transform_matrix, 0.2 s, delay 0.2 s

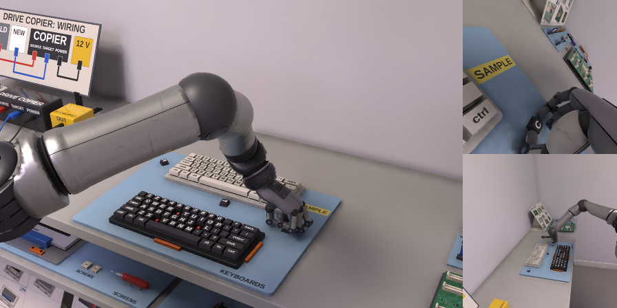R 525 -349 8, 0 -1 -100, 2 -100 1, 14, tips 15 21 91, 15 58 92, 6 36 62, -9 33 55. Base. Camera -289 -711 671, 75 45 -48, 50 -87 -2
matrix: 1.000 0.022 -0.003 0.525 0.022 -1.000 -0.007 -0.349 -0.004 0.007 -1.000 0.008; gripper: 0.014; thumb: 0.015 0.021 0.091; index: 0.015 0.058 0.092; middle: 0.006 0.036 0.062; ring: -0.009 0.033 0.055
base: 0.000 0.000 0.000

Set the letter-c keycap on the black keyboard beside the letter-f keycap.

gripper: 0.005; thumb: 0.015 0.025 0.091; index: 0.016 0.050 0.092
